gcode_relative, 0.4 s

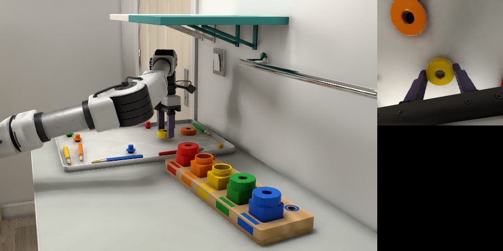R 764 215 33, 0 0 -100, 18 -98 0, 52. Base. Camera 355 -1025 402, 35 90 -26, 93 -36 1

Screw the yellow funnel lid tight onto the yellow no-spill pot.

G91 G1 X-74.3 Y-67.0 Z16.5 A0.3 B0.4 C27.8 S47.6
